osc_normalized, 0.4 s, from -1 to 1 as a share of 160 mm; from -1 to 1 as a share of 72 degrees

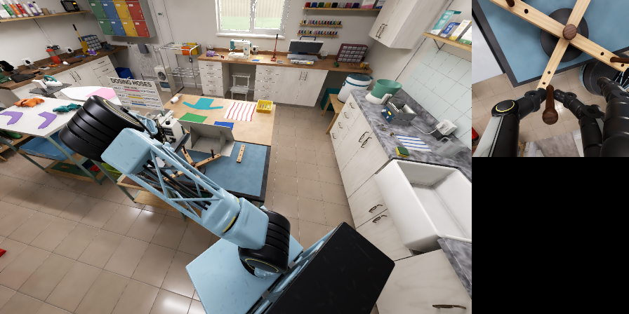R 768 93 188, -1 -3 -100, -95 -31 2, 8, tips 0 -18 175, 30 94 176, 0 14 177, -30 94 176. Base. Camera 4 155 947, 54 -41 -73, -61 -79 0

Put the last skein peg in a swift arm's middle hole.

[0.047, 0.126, -0.323, -0.003, -0.006, 0.053, 1.00, 0.000, 0.000, 0.000, 0.000, 0.000, 0.000, 0.000, 0.000, 0.000, 0.000, 0.000, 0.000, 0.000, 0.000, 0.000]
